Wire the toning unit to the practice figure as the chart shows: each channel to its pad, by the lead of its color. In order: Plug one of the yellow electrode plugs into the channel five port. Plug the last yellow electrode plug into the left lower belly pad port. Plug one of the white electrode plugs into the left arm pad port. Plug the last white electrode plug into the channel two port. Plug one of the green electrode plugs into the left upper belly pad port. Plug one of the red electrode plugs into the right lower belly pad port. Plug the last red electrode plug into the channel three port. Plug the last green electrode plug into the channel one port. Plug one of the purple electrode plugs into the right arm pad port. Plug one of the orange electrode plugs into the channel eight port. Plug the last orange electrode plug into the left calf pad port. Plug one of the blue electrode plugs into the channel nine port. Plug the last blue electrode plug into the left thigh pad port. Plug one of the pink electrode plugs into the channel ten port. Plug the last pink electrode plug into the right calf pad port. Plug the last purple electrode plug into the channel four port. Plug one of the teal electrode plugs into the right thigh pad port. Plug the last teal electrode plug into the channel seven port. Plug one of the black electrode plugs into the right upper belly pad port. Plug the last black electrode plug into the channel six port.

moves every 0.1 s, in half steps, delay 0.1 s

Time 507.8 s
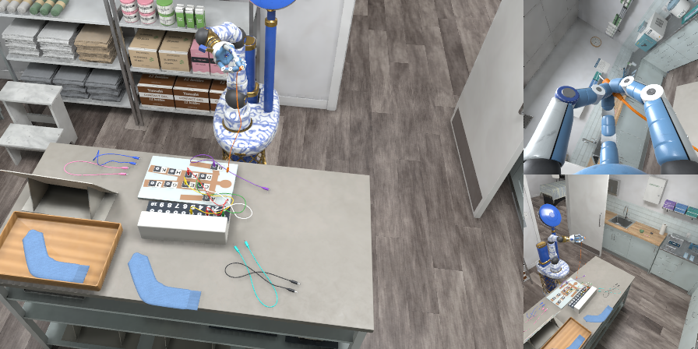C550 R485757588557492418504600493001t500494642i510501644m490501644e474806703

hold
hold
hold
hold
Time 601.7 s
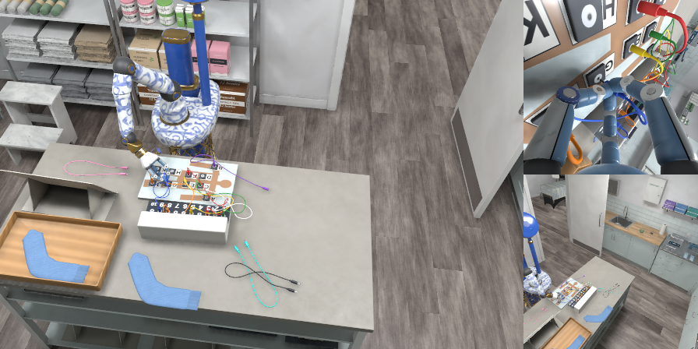C550 R392935605567562458540423451000t500495642i510499644m491503644e351827671

hold
R500502500
hold
R500500500
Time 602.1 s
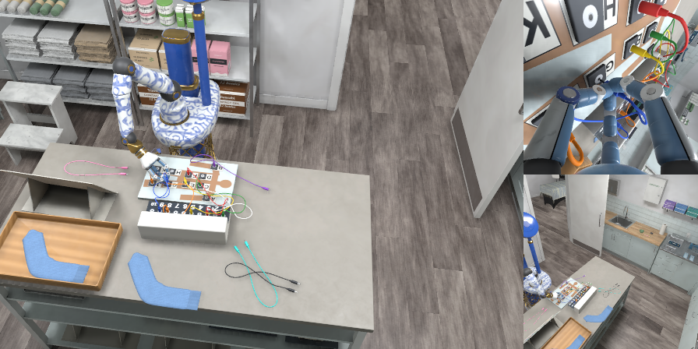C550 R392936605567562458540423451000t500495642i510499644m491503644e351827671

hold
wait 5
R500496500
R500494500502500500500
R502496500
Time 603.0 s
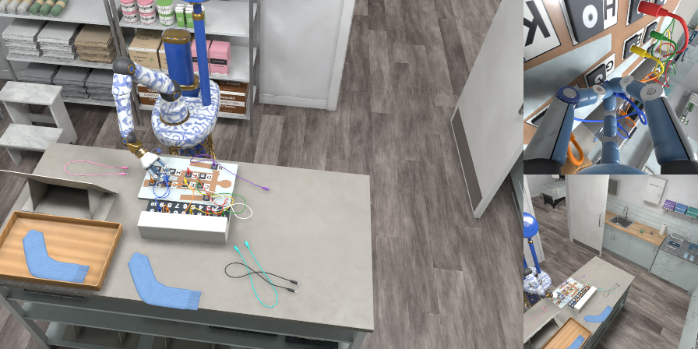C550 R392935605567562458540423451000t500495642i510499644m491503644e352826671

R504498498
R502500498
hold
R500502500
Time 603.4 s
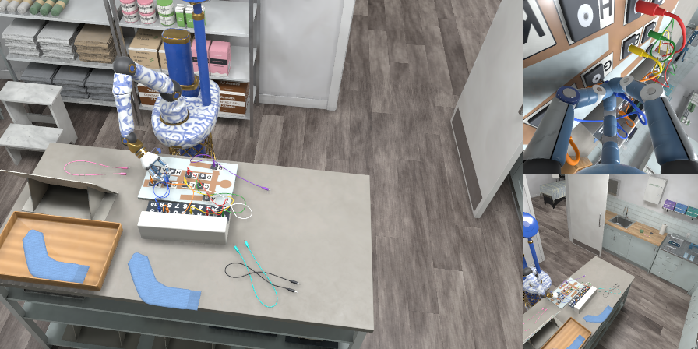C550 R393935604567562459540423450000t500495642i510499644m491503644e352826671

R500502500
R500502500
R500502500
R500502500
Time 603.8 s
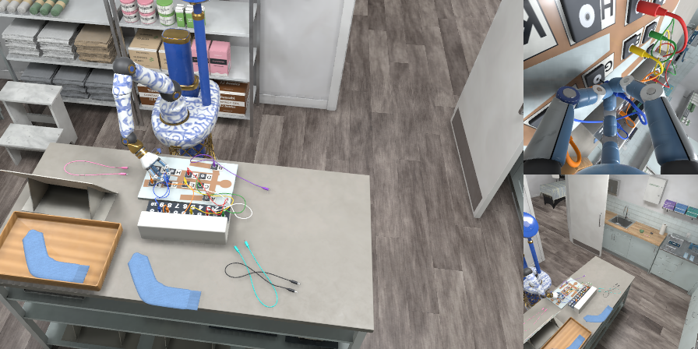C550 R393935604567562459540423450000t500495642i510499644m491503644e352827671

R500502500
hold
R500500500
hold
hold
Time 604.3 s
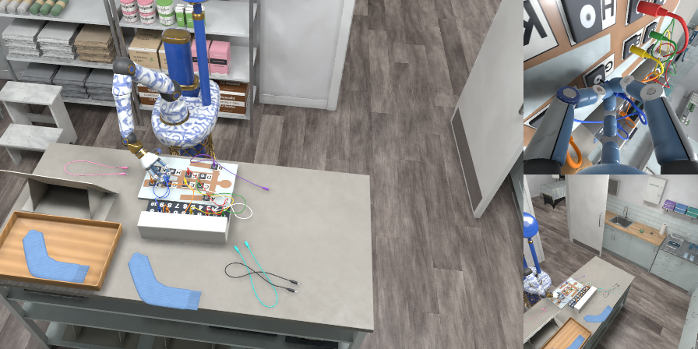C550 R393936604567562459540423450000t500495642i510499644m491503644e352827671

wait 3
R500498500
R500496500500500502500
R500494500498500502500
R496496502
R494500504
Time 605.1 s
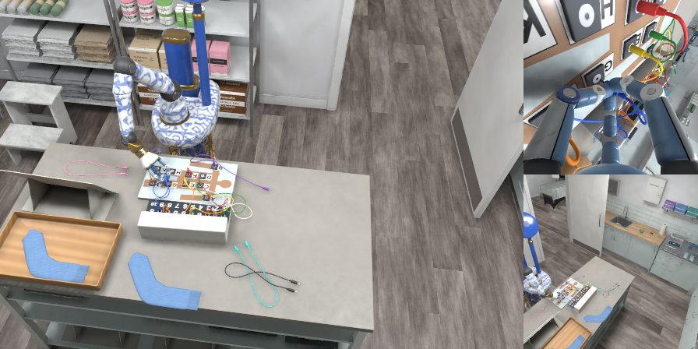C550 R393935604566562458541423451000t500495642i510499644m491503644e352826672

hold
R500502502
R500502500
R500502500
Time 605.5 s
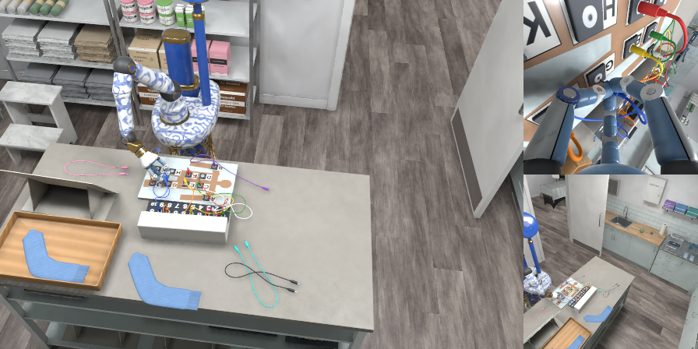C550 R392935605566562458541423451000t500495642i510499644m491503644e352826672

R500502500
R500502500
R500502500
R500502500
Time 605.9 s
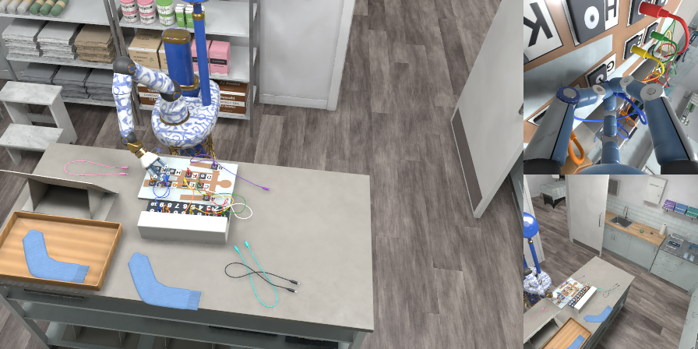C550 R392936605566562458541423451000t500495642i510499644m491503644e352826671

R500502500
R500500500
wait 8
R500502500
hold
R500502500
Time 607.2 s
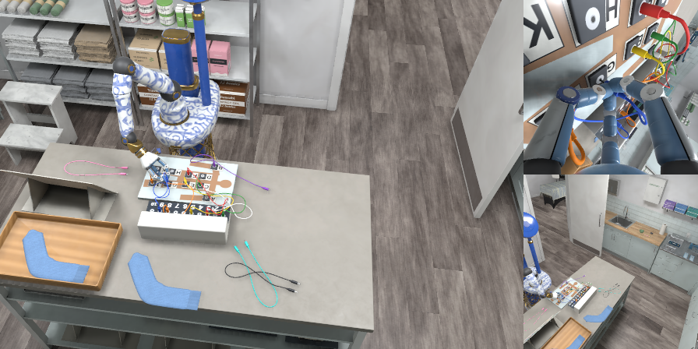C550 R392936605566562458541423451000t500495642i510499644m491503644e351827671

hold
R500502500
hold
R500504498
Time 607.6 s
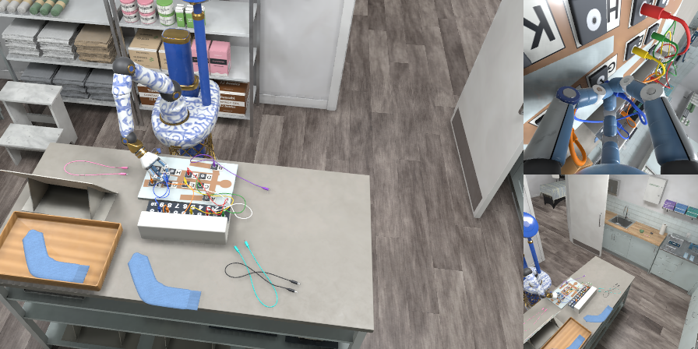C550 R392936605566562458541423451000t500495642i510499644m491503644e351827671

hold
R500500500
hold
hold
